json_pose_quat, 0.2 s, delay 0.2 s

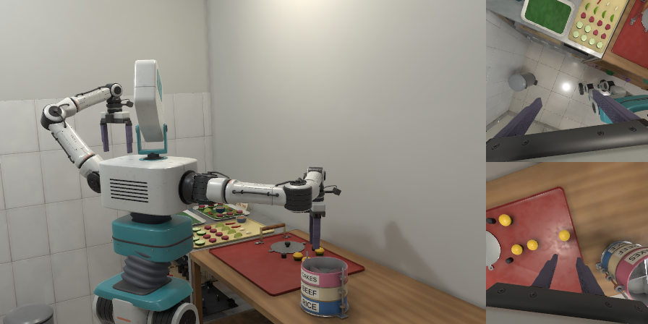R 375 -491 960, -3 1 -100, -83 -55 1, 47. L 298 395 1285, 0 0 -100, 0 -100 0, 128. Base. Camera -1226 -1109 1568, 86 49 -17, 49 -87 -3
{"right": {"position": [0.375, -0.491, 0.960], "rotation": [0.000, 0.880, -0.474, -0.015], "gripper": 0.047}, "left": {"position": [0.298, 0.395, 1.285], "rotation": [0.000, -1.000, 0.000, -0.001], "gripper": 0.128}, "base": [0.000, 0.000, 0.000]}

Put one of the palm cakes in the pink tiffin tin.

{"right": {"position": [0.450, -0.443, 0.914], "rotation": [0.002, 0.826, -0.564, -0.004], "gripper": 0.046}, "left": {"position": [0.299, 0.395, 1.285]}}
